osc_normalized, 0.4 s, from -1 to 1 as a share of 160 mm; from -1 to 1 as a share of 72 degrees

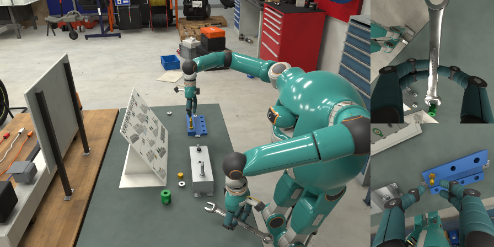R 447 -338 122, 0 1 -100, -44 -90 -1, 28, tips 0 -23 146, 12 22 146, -12 22 147. L 461 375 102, -11 -9 -99, 79 59 -14, 12, tips 0 17 130, 12 -13 131, -12 -12 131. Base. Camera 732 1007 830, -16 -86 -49, -98 20 -4

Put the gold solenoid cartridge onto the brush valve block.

[0.008, 0.016, -0.194, -0.004, -0.006, 0.223, 0.56, 0.000, 0.000, 0.000, 0.000, 0.000, 0.000, 0.000, 0.000, 0.000, 0.000, 0.000, 0.000, 0.000, 0.000, 0.000, 1.00, 0.000, 0.000, 0.000, 0.000, 0.000, 0.000, 0.000, 0.000, 0.000, 0.000, 0.000, 0.000]
